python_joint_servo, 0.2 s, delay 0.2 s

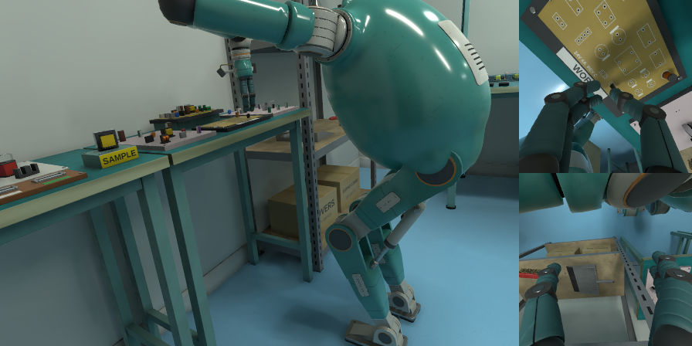R joints 53 110 40 135 -30 113 166, 220 -283 1036, 1 -1 -100, 0 100 -1, 126, tips 0 -75 146, 12 74 147, -12 74 147. L joints 127 85 -84 137 -76 81 39, 378 196 854, 1 -1 -100, 78 -63 2, 10, tips 0 14 145, 12 -15 147, -12 -11 146. Torso joints 330. Base. Camera -321 1001 949, 62 -73 -29, -78 -61 -12
right.servo_j([0.919, 1.917, 0.706, 2.360, -0.529, 1.967, 2.905])
right.gripper.move(0.126)
right.move_thumb(0.000, -0.075, 0.146)
right.move_index(0.012, 0.074, 0.147)
right.move_middle(-0.012, 0.074, 0.147)
left.servo_j([2.223, 1.490, -1.469, 2.387, -1.331, 1.422, 0.686])
left.gripper.move(0.010)
left.move_thumb(0.000, 0.014, 0.145)
left.move_index(0.012, -0.015, 0.147)
left.move_middle(-0.012, -0.011, 0.146)
torso.move(0.330)
base.move(0.000, 0.000, 0.000)

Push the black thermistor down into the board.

left.servo_j([2.208, 1.482, -1.477, 2.391, -1.348, 1.418, 0.690])
left.gripper.move(0.011)
left.move_thumb(0.000, 0.015, 0.146)
left.move_middle(-0.012, -0.012, 0.146)
